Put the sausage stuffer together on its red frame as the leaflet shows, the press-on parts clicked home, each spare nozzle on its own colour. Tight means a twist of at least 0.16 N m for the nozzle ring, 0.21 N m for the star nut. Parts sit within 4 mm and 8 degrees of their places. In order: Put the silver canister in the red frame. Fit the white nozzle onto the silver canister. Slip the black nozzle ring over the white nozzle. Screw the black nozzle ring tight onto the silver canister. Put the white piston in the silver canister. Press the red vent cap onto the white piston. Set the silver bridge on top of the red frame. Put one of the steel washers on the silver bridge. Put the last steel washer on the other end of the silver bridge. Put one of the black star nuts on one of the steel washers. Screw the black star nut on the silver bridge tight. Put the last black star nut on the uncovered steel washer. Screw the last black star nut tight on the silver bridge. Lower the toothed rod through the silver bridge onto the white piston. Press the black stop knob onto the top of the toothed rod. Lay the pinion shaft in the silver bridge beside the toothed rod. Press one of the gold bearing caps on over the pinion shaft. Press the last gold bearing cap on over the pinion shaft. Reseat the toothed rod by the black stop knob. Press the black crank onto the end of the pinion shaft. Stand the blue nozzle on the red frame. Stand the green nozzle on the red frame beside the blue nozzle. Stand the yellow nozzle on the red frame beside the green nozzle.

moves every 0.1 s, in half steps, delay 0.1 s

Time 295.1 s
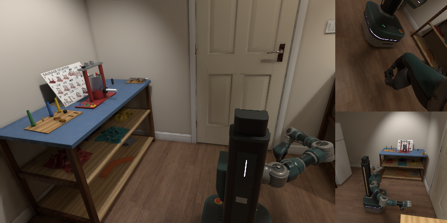C525 R687749540499600501411500455012t515528624i515566625m506545563r490542556l478542551e702684476

R518406510500494500500e490470513
R517412509e489470514
R513428507500496500500
R510448504
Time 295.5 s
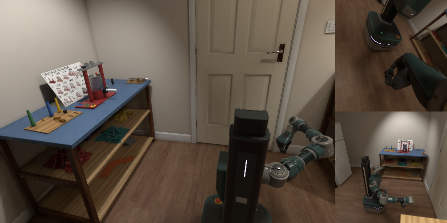C525 R691729542499600501412499452012t515528624i515566625m506545563r490542556l478542551e700676477

R504474501499498499500
R500490500
hold
hold
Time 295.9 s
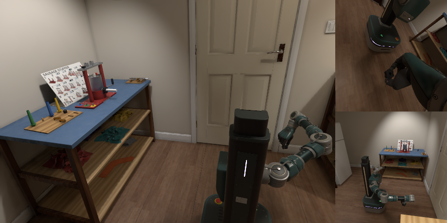C525 R692722542499600501413500450012t515528624i515566625m506545563r490542556l478542551e699674479

hold
R499496499
R499490499e500492500
R499482499e500484500
R499476499e500476503
R500470500e500472503
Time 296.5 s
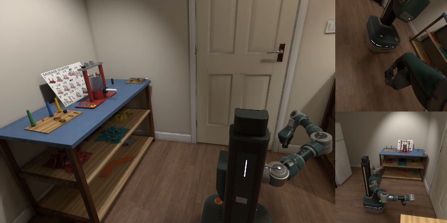C525 R692720542499600501413500450012t515528624i515566625m506545563r490542556l478542551e699672479

R499462501e500466503
R497458500e499460501
R499454499e500458500
R499446499e499456501
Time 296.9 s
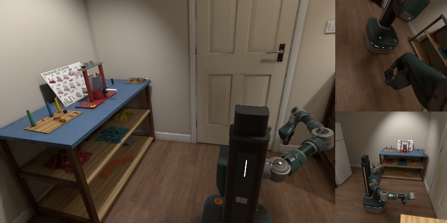C525 R692713543499600501413500450012t515528624i515566625m506545563r490542556l478542551e699665479

R499446499e499456501
R499452499e499460501
R499458499e499462501
R499462499e500464503
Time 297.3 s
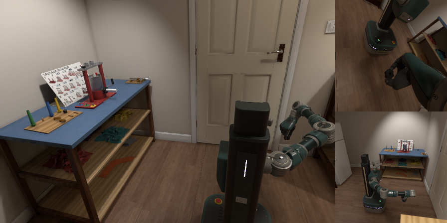C525 R692702542499600501413500450012t515528624i515566625m506545563r490542556l478542551e699655479

R497460500e501464501
R499454499e501458501
R499452499e499454501
R499456499e499458501
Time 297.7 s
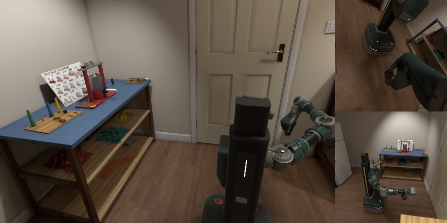C525 R692694542499600501413500450012t515528624i515566625m506545563r490542556l478542551e699647479

R497460500e500464503
R499456499e500462503
R499456499e499460501
R499460499e499462501
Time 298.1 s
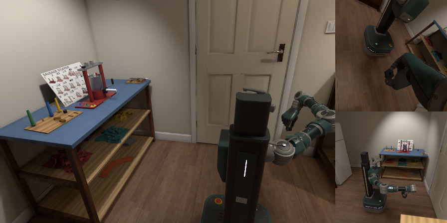C525 R692685542499600501413500450012t515528624i515566625m506545563r490542556l478542551e699638479

R497466500e500466503
R497460500e501464501
R499454499e501458501
R499454499e500454500
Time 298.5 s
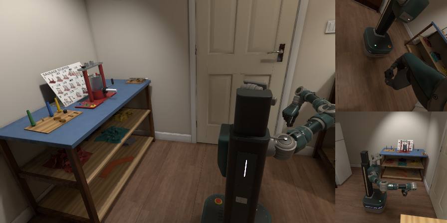C525 R692676543499600501413500450012t515528624i515566625m506545563r490542556l478542551e699629479

R499452499e499454501
R499454499e499458501
R499456499e499462501
R497460500e500464503
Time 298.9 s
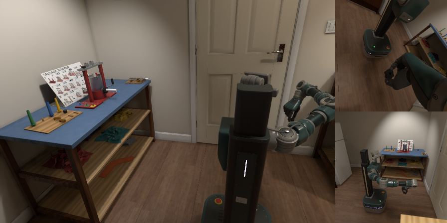C525 R692667542499600501413500450012t515528624i515566625m506545563r490542556l478542551e699620479

R497456500e500460503
R497452497e499456501
R497462497e500462500
R499462499e500464503
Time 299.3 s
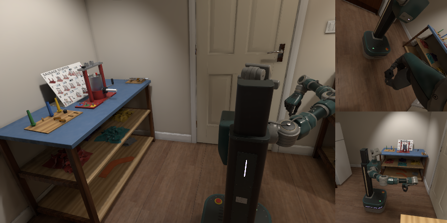C525 R692658542499600501413500450012t515528624i515566625m506545563r490542556l478542551e699611479

R499458499e500462503
R497454500e500458503
R497456500e500458503
R499454499e500456503
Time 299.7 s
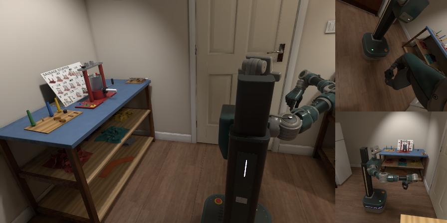C525 R692649542499600501413500450012t515528624i515566625m506545563r490542556l478542551e699602479

R499452499e499456501
R497452497e499458501
R496458499e499462501
R497460500e500464503
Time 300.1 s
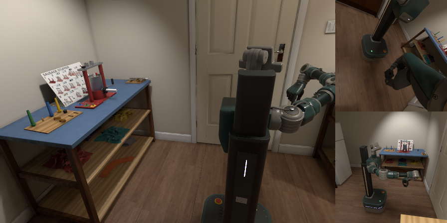C525 R692640542499600501413500450012t515528624i515566625m506545563r490542556l478542551e699593479

R499458499e500460503
R499454499e499456501
R497454497e499458501
R497460500e500464503
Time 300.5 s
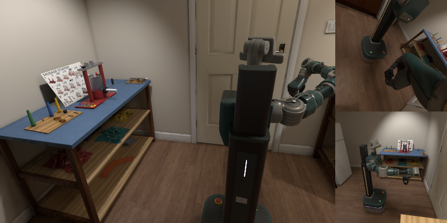C525 R692631542499600501413500450012t515528624i515566625m506545563r490542556l478542551e699584479

R499466499e500464503
R499474499e500466503
R497480497e500476503
R496486499
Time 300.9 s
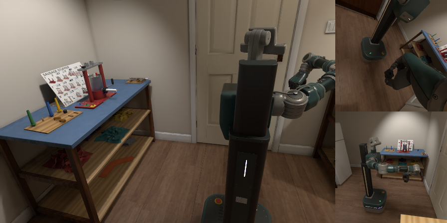C525 R692624543499600501413500450012t515528624i515566625m506545563r490542556l478542551e699576479

hold
hold
hold
hold
R499492499e500496503
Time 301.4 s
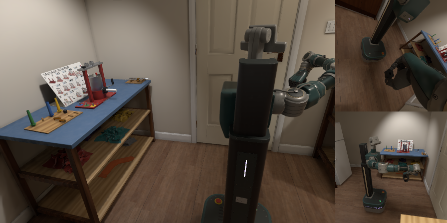C525 R692622543499600501413500450012t515528624i515566625m506545563r490542556l478542551e699574479

R499484499e500488503
R497476497e500478503
R497468497e500470503
R497458500e500460503
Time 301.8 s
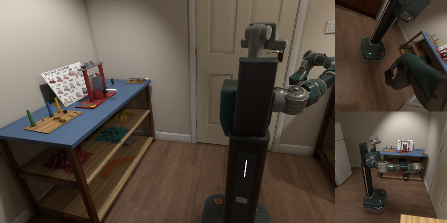C525 R692620543499600501413500450012t515528624i515566625m506545563r490542556l478542551e699571479

R497450500e499454504
R496442499e497452503
R497444497e499456501
R499448499e500458503
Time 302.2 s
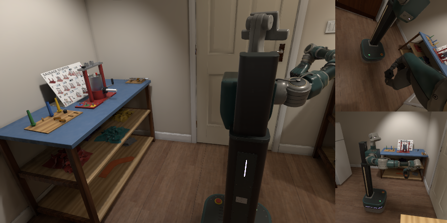C525 R692609543499600501413500450012t515528624i515566625m506545563r490542556l478542551e699562479

R499454499e500458503
R496454499t503519494r499501499e500456503
R496452499e499454501
R497450497e499454501
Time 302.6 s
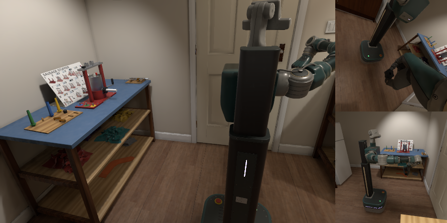C525 R692599543499600501413500450012t515528624i515566625m506545563r490542556l478542551e699552479

R499454499e500458503
R499456499e500458503
R499454499e500456503
R496452499e499456501
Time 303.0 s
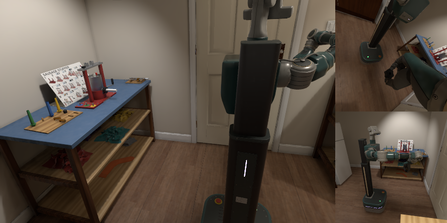C525 R692590543499600501413500450012t516528624i515566625m506545563r489543556l478542551e699542479

R496452499e500458503
R496454499e500456503
R497452497e500454503
R497452497e499454501
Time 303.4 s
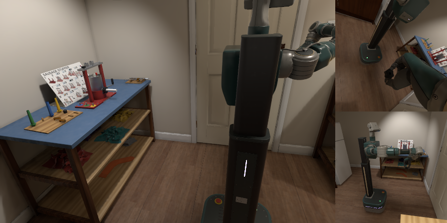C525 R692580543499600501413500450012t516528624i515566625m506545563r489543556l478542551e699533479

R497452497e499458504
R497458500e499462504
R497458500e499460504
R496454499e500456503
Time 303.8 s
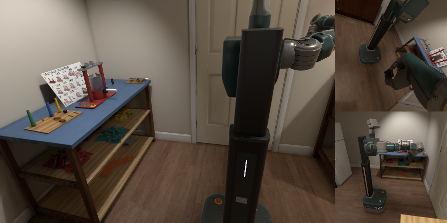C525 R692570543499600501413500450012t516528624i515566625m506545563r489543556l478542551e699523479

R497454497e499456501
R497462497e500462503
R497472497e500468503
R496482499e499476504
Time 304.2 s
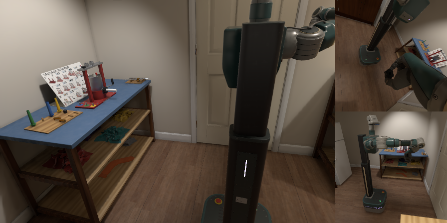C525 R692562543499600501413500450012t516528624i515566625m506545563r489543556l478542551e699514479

R496490499e499492504
Rt501519495
hold
hold
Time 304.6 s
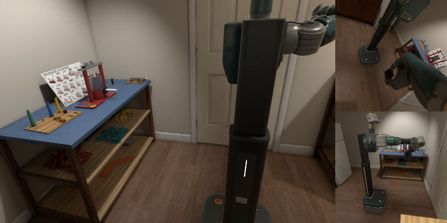C525 R692560543499600501413500450012t516528624i515566625m506545563r489543556l478542551e699511479

hold
B501500501
B503501504
B507503510
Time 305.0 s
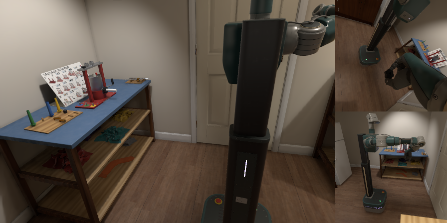C525 R692559543499600501413500450013t515528625i515566625m506545563r489543556l478542551e699511479

B511505515
B515506521
B519507525
R499498499 B523509530
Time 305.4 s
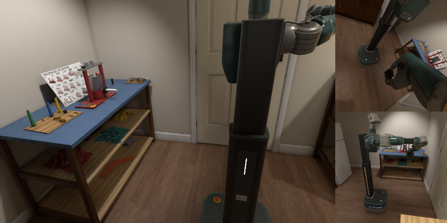C525 R688559552499600501415500447013t515528625i515566625m506545563r489543556l478542551e697511488

B526510535
B529512540
B533513545
B536515548
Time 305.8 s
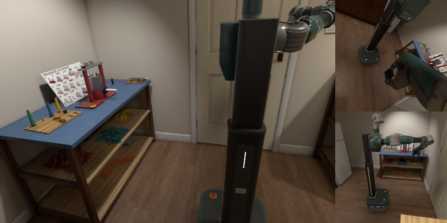C525 R676559573499600501421500438013t515528625i515566625m506545563r489543556l478542551e691511511

B539516552
B541518556
B543519560
B546520563
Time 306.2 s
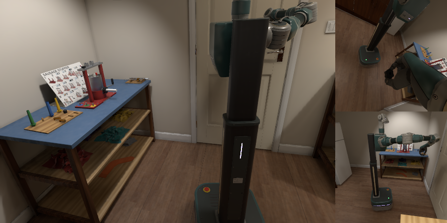C525 R653559604499600500431500427013t515528625i515566625m506545563r489543556l478542551e678511545

B548521566
B550522569
B551523571
B553523573
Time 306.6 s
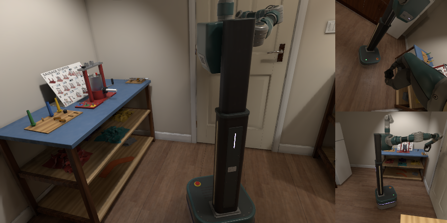C525 R618559637499600500447500415013t515528625i515566625m506545563r489543556l478542551e653511583

B554524574
B554524575
B555525576
B555525577
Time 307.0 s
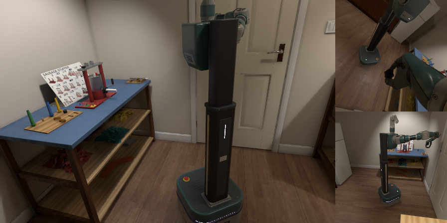C525 R571559665499600500466499406013t515528625i515566625m506545563r489543556l478542551e618511620

B555525576
B555524576
B555524575
B554524574
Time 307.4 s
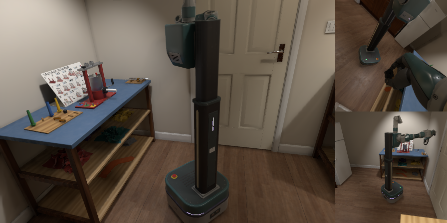C525 R518559682499600500488500401013t515528625i515566625m506545563r489543556l478542551e574511650

B553524573
B551523571
B550522569
B548521566
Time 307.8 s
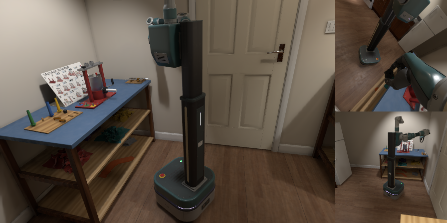C525 R464559688499600499510500401013t515528625i515566625m506545563r489543556l478542551e526511668

B546520563
B544519560
B542517557
B539516554
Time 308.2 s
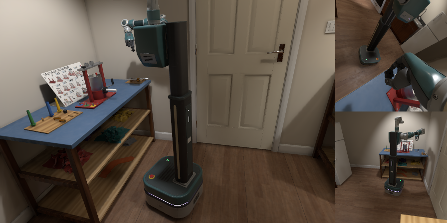C525 R418559683499600499528500404013t515528625i515566625m506545563r489543556l478542551e482511675

B536515549
B533514545
B529512540
B526511536
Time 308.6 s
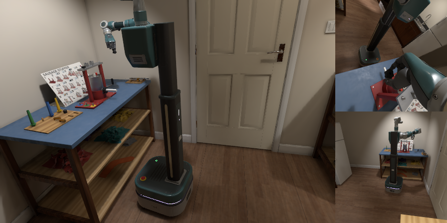C525 R382559673499600499542500409013t515528625i515566625m506545563r489543556l478542551e447511675

B523509531
B519507526
B515506521
B511504515
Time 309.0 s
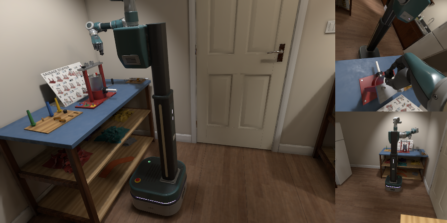C525 R360559664499600499551500414013t515528625i515566625m506545563r489543556l478542551e425511672

B508503510
hold
hold
hold
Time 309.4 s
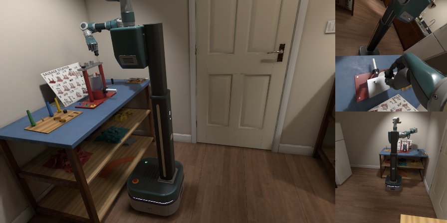C525 R353559660499600499554500416013t515528625i515566625m506545563r489543556l478542551e417511670

hold
hold
R498516510506504500500
R497534527508508500500
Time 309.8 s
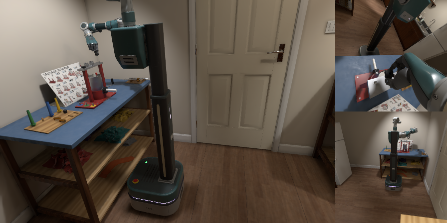C525 R353559661499600499554500416013t515528625i515566625m506545563r489543556l478542551e417511670

R498540534500504497500
R497534530492498497500
R498518515490498498500
hold
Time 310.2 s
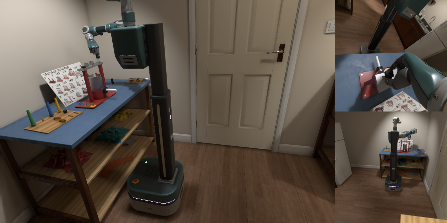C525 R352567667501600499551499414013t515528625i515566625m506545563r489543556l478542551e414515670

R504498496
hold
hold
hold
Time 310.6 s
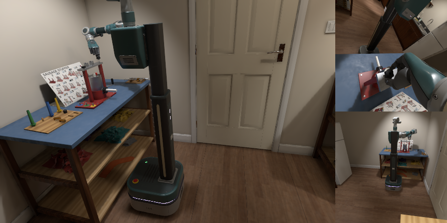C525 R352568668501600497552497414013t515528625i515566625m506545563r489543556l478542551e414516669

hold
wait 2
R504500496501498501500
R504504496501498504500
R504506496503500506500
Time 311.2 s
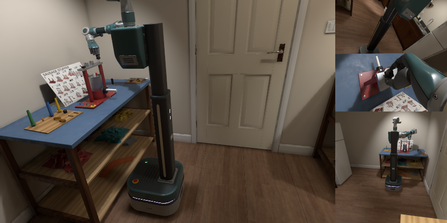C525 R352568668501600497552497415013t515528625i515566625m506545563r489543556l478542551e414516670

R504506496
R502506496
R502506496
R502504496
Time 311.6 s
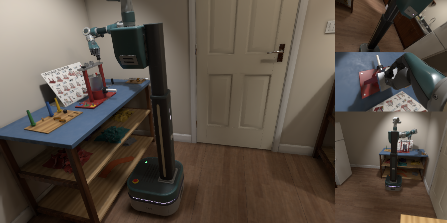C525 R352569668498600498552499415013t515528625i515566625m506545563r489543556l478542551e415516671

R503504497
R503504497
R503504497
R502504496
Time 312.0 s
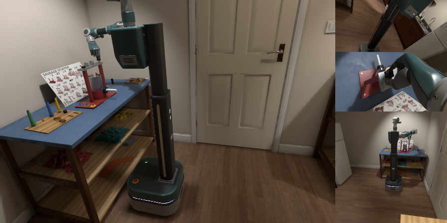C525 R352571668498600498552499415013t515528625i515566625m506545563r489543556l478542551e415517671

R502506496
R502506496
R503506497
R503504497
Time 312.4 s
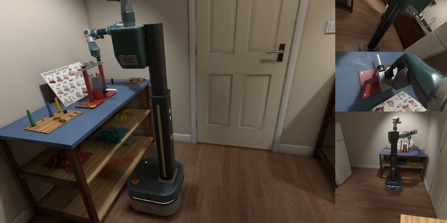C525 R352572668498600498552499415013t515528625i515566625m506545563r489543556l478542551e415518671

R502504496
R502504496
R503498497
hold
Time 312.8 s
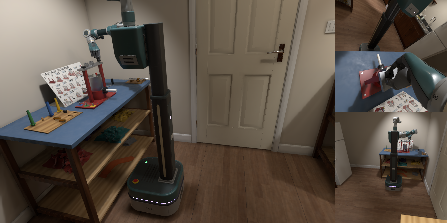C525 R352573668498600498552499415013t515527625i515565625m506545563r489543556l478542551e415518671

hold
hold
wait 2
R503498497500528500500
R503500497500560500500t504522493i503480493
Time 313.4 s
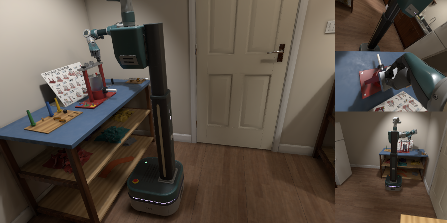C525 R352573668498600498551499414013t515527625i515565625m506545563r489543556l478542551e415518671

R503500497500586500500e568504530
R501500499500600500500
R501500499500608500500
R501498499499610501500e605506527
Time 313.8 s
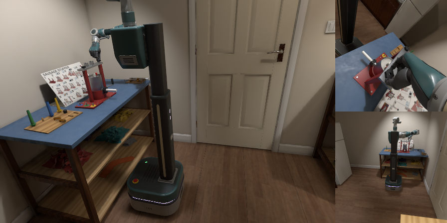C525 R352572668498600499489499401012t515528625i515565625m506545563r489543556l478542551e429519677

R501500499499610501500
R501500499501608501500
R503500497501600501500e578502505
R503500497500592503500
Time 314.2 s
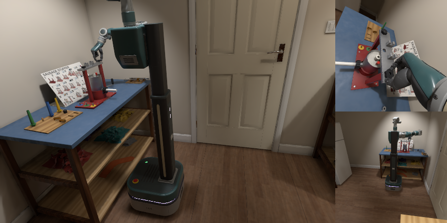C525 R352572668498600500422499438012t515528625i515566625m506545563r489543556l478542551e450520681

R503500497500586503500
R503500497500582500500
R503500497500580500500
R503500497500582500500
